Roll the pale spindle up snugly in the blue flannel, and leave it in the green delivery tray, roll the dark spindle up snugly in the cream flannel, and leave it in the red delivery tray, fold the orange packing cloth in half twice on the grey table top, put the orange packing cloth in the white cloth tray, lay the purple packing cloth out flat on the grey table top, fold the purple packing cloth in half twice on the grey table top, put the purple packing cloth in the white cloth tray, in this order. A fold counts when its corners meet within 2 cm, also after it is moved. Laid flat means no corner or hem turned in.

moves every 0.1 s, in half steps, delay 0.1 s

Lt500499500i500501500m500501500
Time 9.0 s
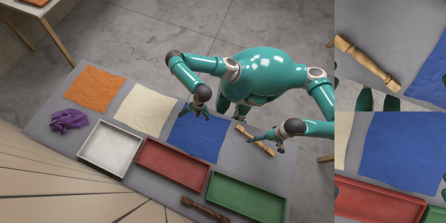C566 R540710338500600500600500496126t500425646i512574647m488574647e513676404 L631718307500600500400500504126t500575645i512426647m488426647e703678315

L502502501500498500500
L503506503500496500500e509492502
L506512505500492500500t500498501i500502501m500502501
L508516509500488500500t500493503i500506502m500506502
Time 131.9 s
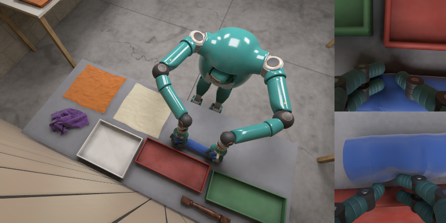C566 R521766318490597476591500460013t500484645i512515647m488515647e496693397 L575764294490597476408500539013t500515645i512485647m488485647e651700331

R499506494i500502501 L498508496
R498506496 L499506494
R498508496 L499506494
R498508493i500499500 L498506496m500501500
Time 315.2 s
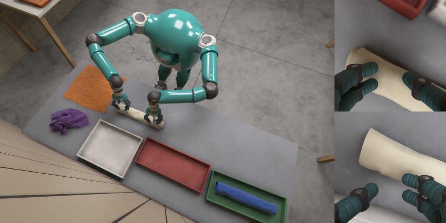C566 R431759374495598480600506504029t500476646i512523647m488523647e396694449 L485758350495598480400494495030t500524646i512477647m488477647e562698372

R505498504505470504500t500497500i500503500m500503500 L503500503505470504500
R503498503505470504500t500497500i500503500m500503500 L504500501505468504500t500504500i500496500m500496500
R504500501505468504500t500496500i500503500m500504500 L504500501506468502500
R504500501505468504500i500503500e505494494 L503498503506470502500t500503500i500496500m500496500
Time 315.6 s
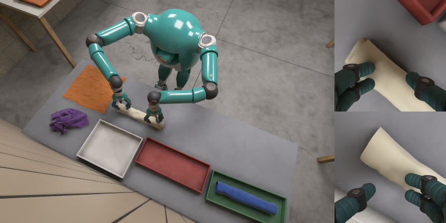C566 R432759374497598483595508530037t500472646i512527647m488526647e396694448 L486758350496598483405491469039t500529646i512473647m488472647e562699372

R503498503505468504500t500496500i500504500m500504500 L503498503505470504500t500503500e500494500
R505498504505470504500m500503500 L504498501505468504500t500504500i500496500m500497500
R506498502505470504500t500496500i500504500m500504500 L504498501505468504500m500497500
R504500501505468504500 L505502504506470502500t500503500i500496500m500496500
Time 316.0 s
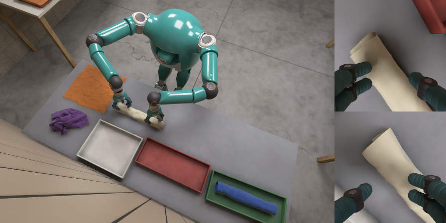C566 R433759375498599486585509552045t500468646i512530647m488531647e397693447 L486757351497599486415490448047t500533646i512469647m488469647e561698372

R503498503505468504500t500496500i500504500m500504500 L503500503506470502500t500503500
R503498503505470504500 L503498503505468504500t500504500i500496500m500496500
R503500503505470504500t500496500i500504500m500504500 L503498503505468504500
R504500501505470504500i500504500m500504500 L504498501505468504500t500504500i500496500m500496500
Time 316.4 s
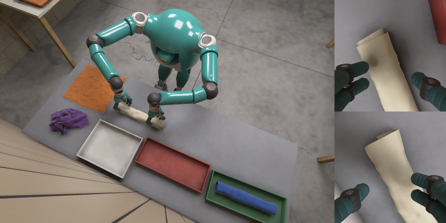C566 R433759375498599488572509569052t500465646i512534647m488534647e398693446 L487758351498599489428491431053t500536646i512466647m488466647e562699372

R504500501505468504500t500496500i500504500m500504500 L504500501506470502500
R504498501505468504500i500504500m500504500 L505500504506470502500t500504500i500496500m500496500
R503498503505472504500t500497500 L503500503505472504500
R503498503505476504500t500497500i500503500m500503500 L503500503503476503500t500503500i500497500m500497500
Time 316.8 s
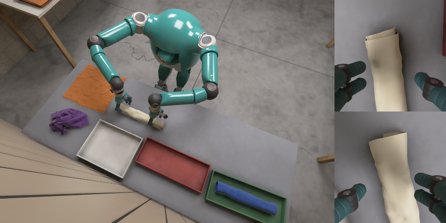C566 R434759376498600491554508584060t500461646i512538647m488538647e399693445 L488757352498600492446492416060t500539646i512462647m488462647e562699372

R503500503503482503500 L503500503503482503500
R502500501502488501500 L502498501502488501500t500501500
Re503494497 L500498500500494500500
L500500500500498500500
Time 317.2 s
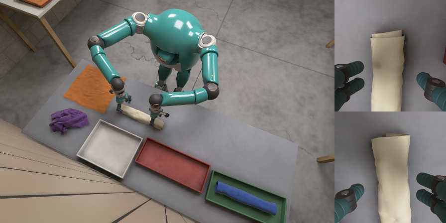C566 R435758376497600494541507591065t500458646i512541647m488541647e400693444 L489757352497600494459493409066t500542646i512459647m488459647e563700372

hold
hold
R500504500 L500502500
R500508500 L500508500
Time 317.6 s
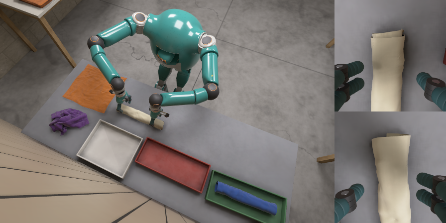C566 R435758376497600493541507591065t500458646i512541647m488541647e400692444 L489757352497600494459493409066t500542646i512459647m488459647e563700372

R500514497 L498514499
R500518497501500498500 L498518499
R500520497 L498520499
R500522497 L500524500
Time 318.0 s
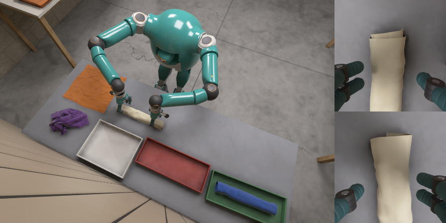C566 R435762376497600494541506591065t500458646i512541647m488541647e400694444 L488760352497600494459493409066t500542646i512459647m488459647e563701372

R501524498 L500526500
R500526500 L500524500
R500524500 L500522500
R500520500 L500518500
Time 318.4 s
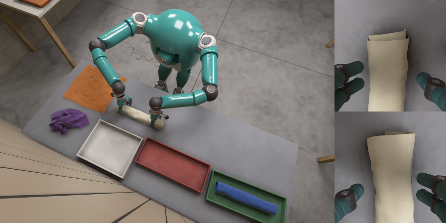C566 R435767376497600494541506591065t500458646i512541647m488541647e401697443 L488765352497600494459493409066t500542646i512459647m488459647e563704372

R500514500 L500514500
R500510500 L500510500
hold
hold
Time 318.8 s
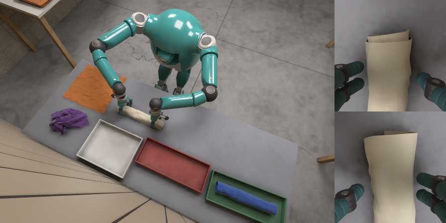C566 R435770376498600494541506591065t500458646i512541647m488541647e401699443 L488768352497600494459493409066t500542646i512459647m488459647e563706372

hold
R500500500 L500500500
R500502500 L500502500
L500504500
R500504500500498500500 L500506500
R498506499 L500506500
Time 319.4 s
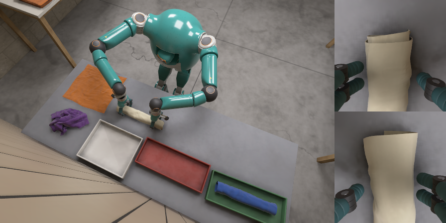C566 R435770376497600494541507591065t500458646i512541647m488541647e401699443 L488769352497600494459493409066t500542646i512459647m488459647e563706372

R498508499 L500506500
R500508500 L500506500
R500506500 L500506500
R500504500 L500506500
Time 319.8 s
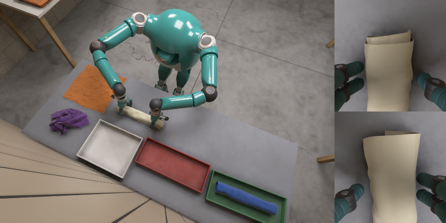C566 R434771376497600494540507591065t500458646i512541647m488541647e401700443 L488770352497600494459493409066t500542646i512459647m488459647e563706372

R500504500 L500504500
hold
L500502500
hold
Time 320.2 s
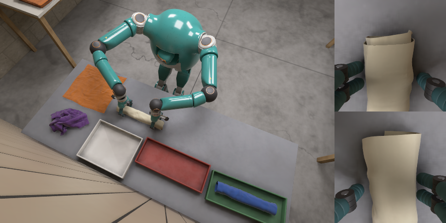C566 R434772376497600494540507591065t500458646i512541647m488541647e401700443 L488771352497600494459493409066t500542646i512459647m488459647e563707372

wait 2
Rt500508500i500492500m500492500 Lt500492500i500508500m500508500
Rt500512500i500488500m500488500 Lt500488500i500512500m500512500
Rt500512500i500488500m500488500 Lt500488500i500512500m500512500
Rt500512500i500488500m500488500 Lt500488500i500512500m500512500
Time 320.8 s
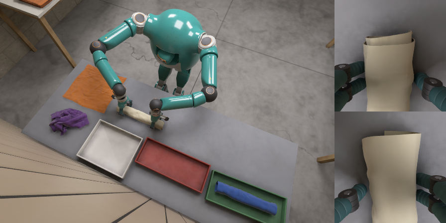C566 R434772376497600494540507591053t500464646i512535647m488535647e401700443 L488771352497600494459493409054t500536646i512465647m488465647e563707372

Rt500504499i500497499m500498499 Lt500496499i500503499m500503499
Rt500510497i500493498m500493498 Lt500490497i500509498m500508498
Rt500515495i500488497m500488497 Lt500484495i500513497m500513497
Rt500517495i500486497m500486497 Lt500483495i500514497m500513497
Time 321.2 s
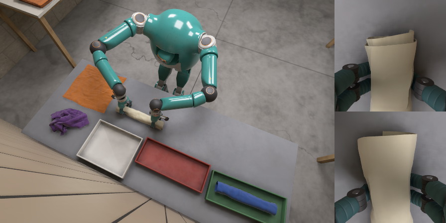C566 R434772376497600494540507591035t500474645i512527646m488527646e401700443 L488771352497600494459493409036t500527645i512473646m488474646e563707372

hold
hold
R500494500 L500494500
R500488500 L500488500
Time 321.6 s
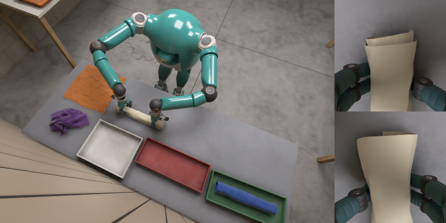C566 R434772376497600494540507591034t500475645i512526647m488526646e401700443 L488771352497600494459493409034t500526645i512474647m488474646e563707372

R500480500 L500480500
R499474502 L500474500
R499468502e499474504 L500466500
R500464500e500474503 L500464500
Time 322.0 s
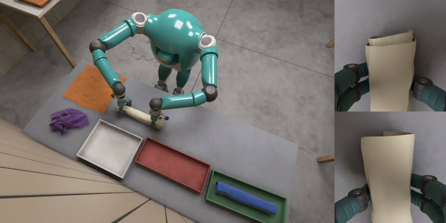C566 R434769376498600494540506591034t500475645i512526647m488526646e401698443 L488768352497600494459493409034t500526645i512474647m488474646e563705372

R500464500 L501464498
R500466500 L501468498
R497462497 L498462496
R498464496 L498464496
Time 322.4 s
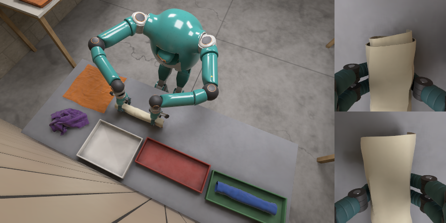C566 R435761376498600494540507591034t500474645i512526647m488526646e401694444 L488760352497600494459493409034t500526645i512474647m488474646e563701372

R497464495 L498464493
R496464492 L498464490
R495466491 L496466489
R495466491 L494466488
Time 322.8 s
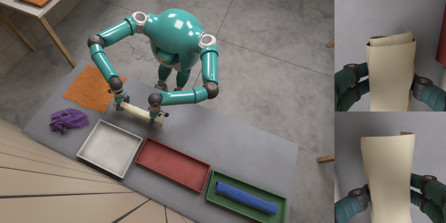C566 R434753374498600494540507591034t500474645i512526647m488526646e401690444 L488752351497600494459493409034t500526645i512474647m488474646e562697372

R495468491 L494468488
R495472491 L496472489
R496480492 L496480492
R497486495 L498486493
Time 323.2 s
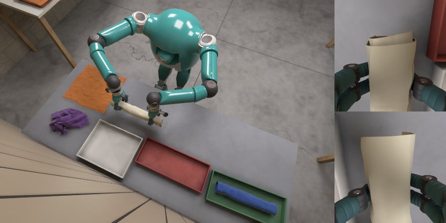C566 R433746372498600494540507591034t500474645i512526647m488526646e403688443 L487745348497600494459493409034t500526645i512474647m488474646e560694372

hold
R500498500
R500500500
hold
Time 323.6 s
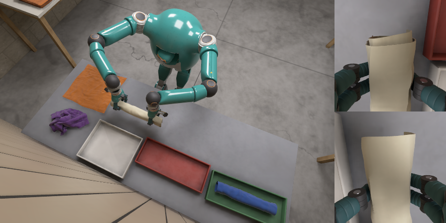C566 R432745371498600494540507591034t500474645i512526647m488526646e403687442 L486744348497600494459493409034t500526645i512474647m488474646e559693372

hold
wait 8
B501502500
B502504500
B502505500
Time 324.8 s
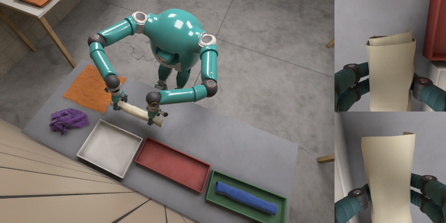C566 R433745371498600494540507591034t500474645i512526647m488526646e403687442 L487744347497600494459493409034t500526645i512474647m488474646e559693372

B502506500
B503507500
L500498500 B504508500
B504509500
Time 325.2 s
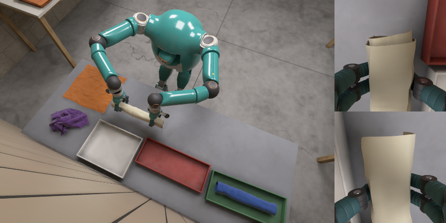C566 R435744369498600494540507591034t500474645i512526647m488526646e405687440 L489744345497600494459493409034t500526645i512474647m488474646e561693370

B504509500
B504509500
B504510500
B504510500
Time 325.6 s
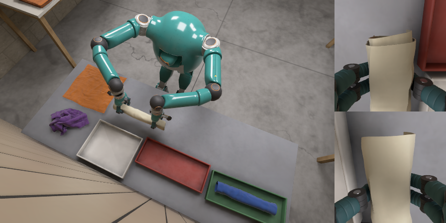C566 R437745366498600494540507591034t500474645i512526647m488526646e408687437 L491744342497600494459493409034t500526645i512474647m488474646e564693367

B504509500
B504508499
B503507499
B503506500
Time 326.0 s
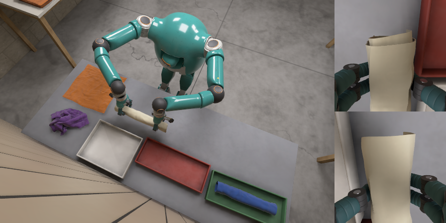C566 R440745362498600494541507591034t500474645i512526647m488526646e411687434 L494744339497600494459493409034t500526645i512474647m488474646e567693364

B502505500
B502504500
B501503500
hold
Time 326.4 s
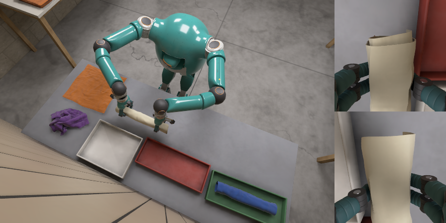C566 R442745361498600494541507591034t500474645i512526647m488526646e413687432 L496744337497600494459493409034t500526645i512474647m488474646e568693362

hold
B501501500
B502503500
B502505500
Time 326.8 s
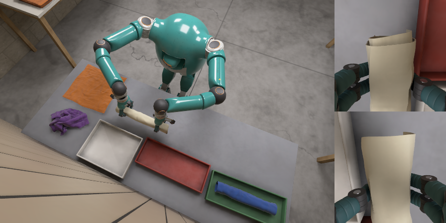C566 R442745361498600494541507591034t500474645i512526647m488526646e413687432 L496743337497600494459493409034t500526645i512474647m488474646e569693361

B503507500
B503507500
B503508500
B504508500
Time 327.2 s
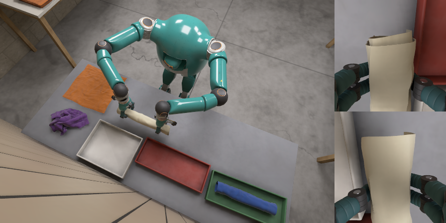C566 R444745358498600494541507591034t500474645i512526647m488526646e415687430 L498744335497600494459493409034t500526645i512474647m488474646e571693359

B504509500
B504510500
B504510500
B504509500
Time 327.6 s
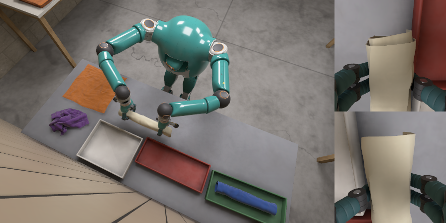C566 R447745355498600494541507591034t500474645i512526647m488526646e418687426 L501744332497600494459493409034t500526645i512474647m488474646e574693356

B504509500
B504509499
B504508499
B503507500
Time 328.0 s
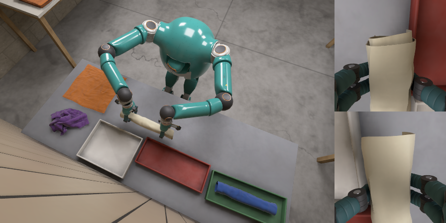C566 R450745352498600494541507591034t500474645i512526647m488526646e421687423 L504744328497600494459493409034t500526645i512474647m488474646e576693353

B502505500
B502504500
B502503500
hold
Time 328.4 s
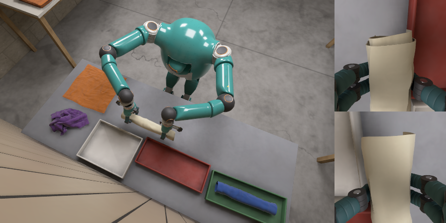C566 R452745350498600494541507591034t500474645i512526647m488526646e422687421 L505743327497600494459493409034t500526645i512474647m488474646e578693351

B500501500
B500501500
B501503500
B502504500
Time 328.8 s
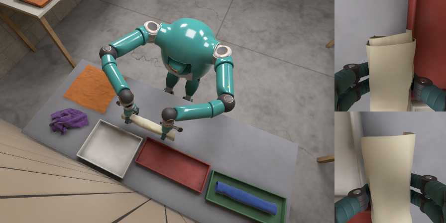C566 R452745350498600494541507591034t500474645i512526647m488526646e423687421 L506744326497600494459493409034t500526645i512474647m488474646e579693351

B502505500
B503506500
B503508500
B504508500
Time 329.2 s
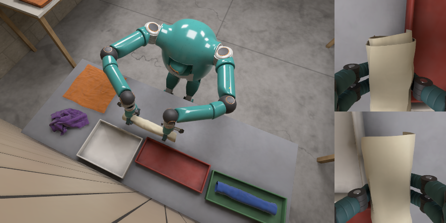C566 R454745348498600494541507591034t500474645i512526647m488526646e424687419 L507743324497600494459493409034t500526645i512474647m488474646e580693349

B504509500
B504509500
B504510500
B504509500
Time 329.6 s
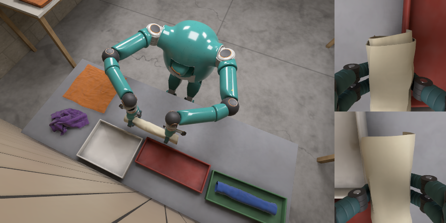C566 R457745345498600494541507591034t500474645i512526647m488526646e427687416 L510744321497600494459493409034t500526645i512474647m488474646e583693346

B504509500
B504509500
B504508500
B503507500
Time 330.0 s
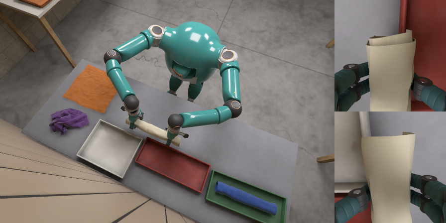C566 R460745341498600494541507591034t500474645i512526647m488526646e430687413 L513744318497600494459493409034t500526645i512474647m488474646e586693343

B503506500
B502506499
B502504499
B501503500
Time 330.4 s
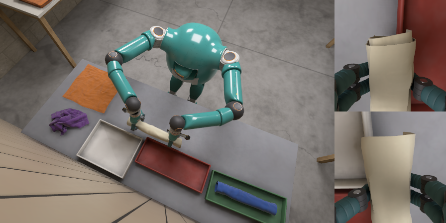C566 R461745340498600494541507591034t500474645i512526647m488526646e432687411 L515744316497600494459493409034t500526645i512474647m488474646e588693340

hold
hold
B501501500
B502503500
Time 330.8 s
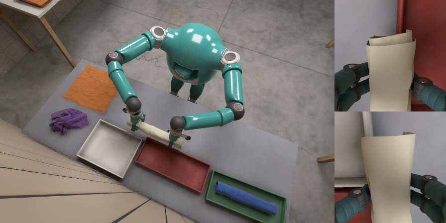C566 R462745339498600494541507591034t500474645i512526647m488526646e433687410 L516744315497600494459493409034t500526645i512474647m488474646e588693340

B502505500
B502506500
B503507500
B504508500
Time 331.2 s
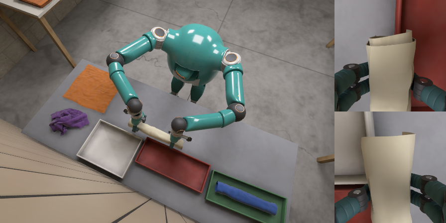C566 R463745337498600494541507591034t500474645i512526647m488526646e434687409 L517744314497600494459493409034t500526645i512474647m488474646e590693338

B504508500
B504509500
B504509500
B504510499
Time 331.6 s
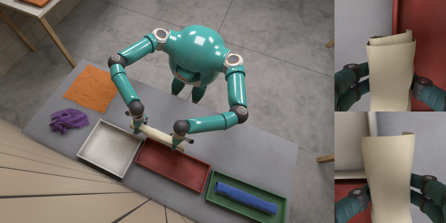C566 R466745334498600494541507591034t500474645i512526647m488526646e437687406 L520744311497600494459493409034t500526645i512474647m488474646e592693335

B504509499
B504509500
B504509500
B503508500
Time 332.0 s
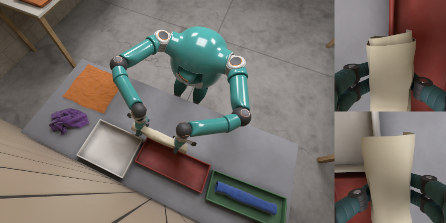C566 R469745331498600494541507591034t500474645i512526647m488526646e440687403 L523744307497600494459493409034t500526645i512474647m488474646e595693332

B503507500
B503506500
B502505500
B501503500
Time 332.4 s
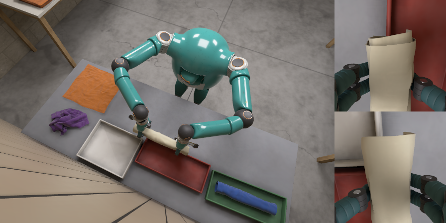C566 R471745329498600494541507591034t500474645i512526647m488526646e442687400 L525744305497600494459493409034t500526645i512474647m488474646e597693329

hold
B501501500
hold
B501502500
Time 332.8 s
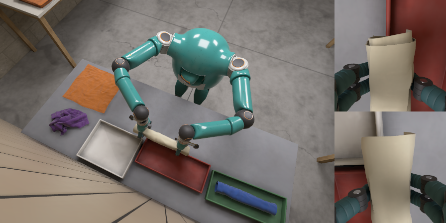C566 R471745328498600494541507591034t500474645i512526647m488526646e443687399 L525743305497600494459493409034t500526645i512474647m488474646e598693329

B501504500
B502505500
B503506500
B504507500
